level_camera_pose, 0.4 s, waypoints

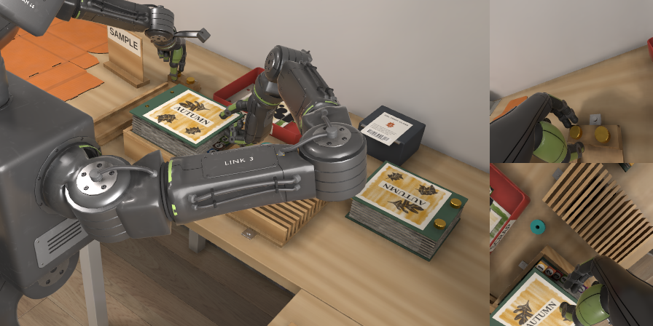R 18 711 1037, -74 47 48, 39 88 -26, 21, tips 15 29 124, 24 64 125, 6 65 125, -10 40 66, -21 39 59. L -124 817 1422, 1 100 7, -12 7 -99, 30, tips 15 -25 125, 23 -69 126, 6 -69 125, -10 -40 66, -22 -39 59. Base. Camera 1632, 4 62 79, 100 -7 0
R504678509426547548539588474021t500500500i500500500m500500500r500500500l500500500 L469704605501600507488507401030t500500500i500500500m500500500r500500500l500500500 B500500500

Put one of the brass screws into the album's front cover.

R507662503426547548539588474020i500500499r500500499 Ll500500499
